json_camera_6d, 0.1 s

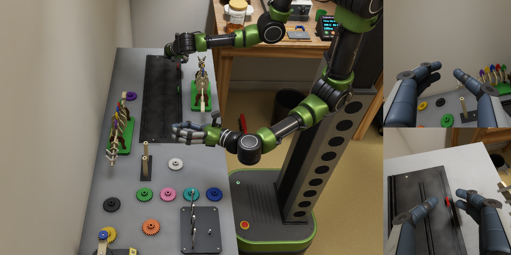R -67 -328 1724, 9 11 99, 99 8 -10, 32, tips 0 -25 146, 12 24 146, -12 24 147. L -49 7 1128, -99 -13 -11, -4 -44 90, 22, tips 0 20 145, 12 -19 147, -12 -19 147. Base. Camera 1945, 5 -69 -72
{"right": {"position": [-0.067, -0.328, 1.724], "rotation": [0.091, -0.991, 0.103, 0.991, 0.080, -0.103], "gripper": 0.032, "thumb": [0.000, -0.025, 0.146], "index": [0.012, 0.024, 0.146], "middle": [-0.012, 0.024, 0.147]}, "left": {"position": [-0.049, 0.007, 1.128], "rotation": [0.164, -0.888, -0.430, -0.044, -0.442, 0.896], "gripper": 0.022, "thumb": [0.000, 0.020, 0.145], "index": [0.012, -0.019, 0.147], "middle": [-0.012, -0.019, 0.147]}, "base": [0.000, 0.000, 0.000]}

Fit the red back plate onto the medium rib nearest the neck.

{"right": {"position": [-0.067, -0.325, 1.726], "rotation": [0.091, -0.990, 0.104, 0.992, 0.080, -0.101], "gripper": 0.030, "thumb": [0.000, -0.022, 0.145], "index": [0.012, 0.022, 0.146], "middle": [-0.012, 0.021, 0.147]}, "left": {"position": [-0.049, 0.007, 1.128], "rotation": [0.164, -0.888, -0.430, -0.045, -0.442, 0.896], "gripper": 0.022, "thumb": [0.000, 0.020, 0.145], "index": [0.012, -0.019, 0.147], "middle": [-0.012, -0.019, 0.147]}, "base": [0.000, 0.000, 0.000]}
